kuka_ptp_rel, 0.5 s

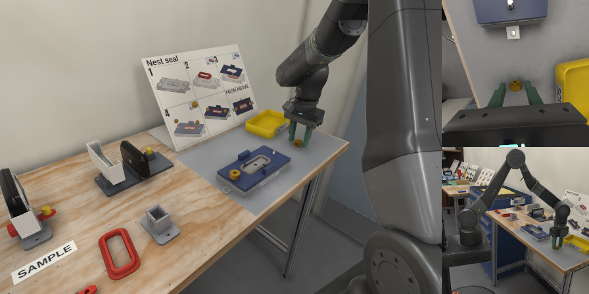R joints 22 44 81 -2 54 -125, 531 -262 25, 0 -3 -100, 97 24 0, 42. Torso joints 449. Base. Camera 42 321 440, 73 -43 -53, -49 -87 2

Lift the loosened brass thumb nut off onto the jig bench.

PTP_REL {A1 6.65, A2 6.84, A3 -13.82, A4 15.41, A5 21.01, A6 -12.32}
